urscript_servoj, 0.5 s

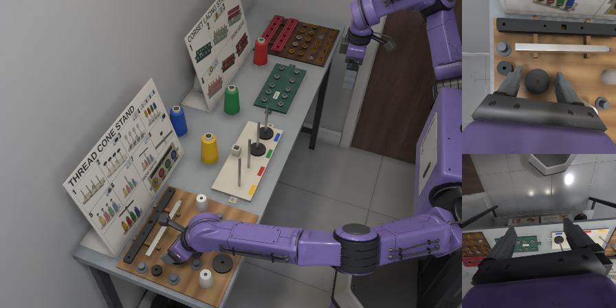R joints 152 50 63 112 -5 -122 98, 379 -191 259, 0 0 -100, 0 100 0, 94. L joints 110 40 45 52 119 52 -33, 736 401 39, 52 -14 -84, -27 -96 0, 66. Torso joints 584. Base. Camera 405 960 1131, 19 -64 -75, -96 -29 0
servoj([2.6585, 0.8707, 1.1029, 1.9548, -0.0786, -2.1354, 1.7136]) # right
rq_move(0) # right
servoj([1.9177, 0.6974, 0.7886, 0.9071, 2.0714, 0.9082, -0.5686]) # left
rq_move(76) # left
set_torso([0.584])
set_base([0.000, 0.000, 0.0000])

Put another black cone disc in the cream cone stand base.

servoj([1.8930, 0.6982, 0.7957, 0.9042, 2.0760, 0.8861, -0.5661]) # left
set_base([0.000, 0.000, -0.0002])
